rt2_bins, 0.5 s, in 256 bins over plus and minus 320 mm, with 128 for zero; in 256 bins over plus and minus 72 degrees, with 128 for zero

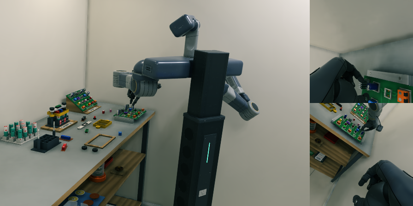R 296 -371 162, 0 0 -100, 82 57 0, 11, tips 14 28 124, 15 66 125, 7 43 74, -10 40 66, -21 39 60. L 618 -62 70, 4 34 -94, -99 11 0, 14, tips 13 -27 124, 15 -68 125, 6 -44 70, -10 -41 62, -21 -39 56. Base. Camera -1181 1042 650, 79 -56 -26, -56 -82 9

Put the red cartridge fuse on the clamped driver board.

0 128 128 128 128 128 128 224 128 128 128 128 128 128 128 128 128 128 128 128 128 128 128 139 168 132 109 131 84 221 128 128 128 128 129 128 128 128 129 128 128 129 128 128 129 128 128 128
